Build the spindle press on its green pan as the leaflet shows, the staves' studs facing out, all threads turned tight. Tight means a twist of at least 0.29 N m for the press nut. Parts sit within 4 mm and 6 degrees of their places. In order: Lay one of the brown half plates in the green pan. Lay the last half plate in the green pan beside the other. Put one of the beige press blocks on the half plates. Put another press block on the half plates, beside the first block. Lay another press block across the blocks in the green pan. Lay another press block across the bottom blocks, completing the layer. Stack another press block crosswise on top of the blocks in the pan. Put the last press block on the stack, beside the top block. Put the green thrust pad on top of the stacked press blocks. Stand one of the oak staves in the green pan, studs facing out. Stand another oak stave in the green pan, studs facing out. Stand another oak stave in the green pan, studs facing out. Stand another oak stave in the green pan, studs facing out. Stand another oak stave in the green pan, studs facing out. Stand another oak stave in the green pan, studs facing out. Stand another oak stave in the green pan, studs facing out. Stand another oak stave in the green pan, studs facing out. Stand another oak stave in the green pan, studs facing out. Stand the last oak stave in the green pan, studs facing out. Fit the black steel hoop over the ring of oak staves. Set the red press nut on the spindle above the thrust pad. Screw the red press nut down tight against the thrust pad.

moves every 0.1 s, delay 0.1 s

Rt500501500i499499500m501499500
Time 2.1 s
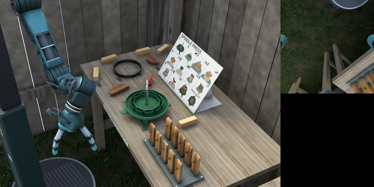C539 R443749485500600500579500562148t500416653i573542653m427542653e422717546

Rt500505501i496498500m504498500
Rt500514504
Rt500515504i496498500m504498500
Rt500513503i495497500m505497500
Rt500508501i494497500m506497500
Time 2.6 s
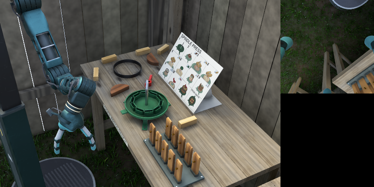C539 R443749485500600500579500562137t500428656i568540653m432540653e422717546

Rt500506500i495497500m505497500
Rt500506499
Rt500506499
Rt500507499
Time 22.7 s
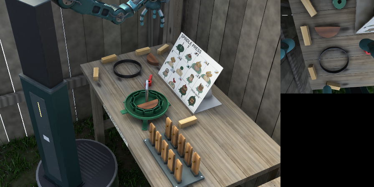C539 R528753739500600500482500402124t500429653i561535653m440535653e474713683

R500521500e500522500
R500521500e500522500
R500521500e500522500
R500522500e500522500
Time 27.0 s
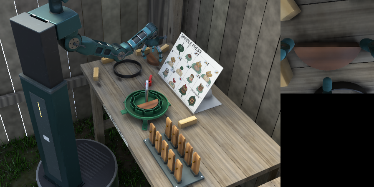C539 R528815739500600500482500402109t500428653i561535653m460523653e474773683

R500509500
hold
hold
Rt500512500i493496500m510494499
Rt500514501i490494501m509495500
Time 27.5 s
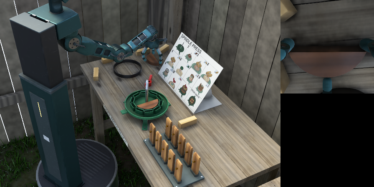C539 R528818739500600500482500402109t500428653i561535653m460523653e473774682

Rt500513500i490494501m509495500
Rt500509499i492495500m508495500
Rt500510499i491495500m509495499
Rt500512499i489494500
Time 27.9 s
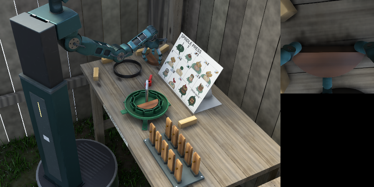C539 R528818739500600500482500402089t500442653i553531653m466519653e473774683

Rt500515498i487493500
Rt500515498i487493500
Rt500512498i488493499
Rt500505500
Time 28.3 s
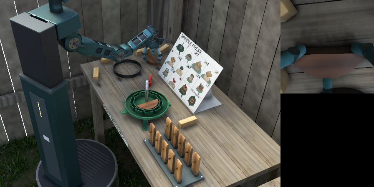C539 R528818739500600500482500402080t500451652i547527653m464521654e473774683

hold
hold
R500491500500500499500
R500482498500502499500
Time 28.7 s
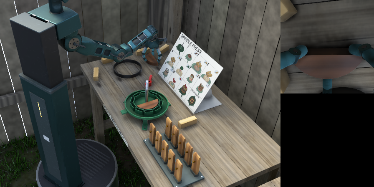C539 R528818739500600500482500402078t500452652i544526653m463521654e474774683

R500479487498510498500
R499483471494518498500
R498485453491523498500
R499486441490526498500
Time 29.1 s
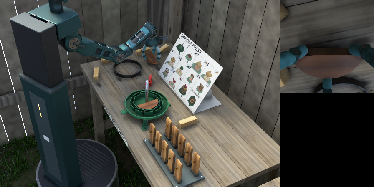C539 R528811733502600496469497405078t500452652i544525653m463521655e472776681

R498487436490528498500
R497487435490528497500
R495486435491528496500
R494486435492528495500
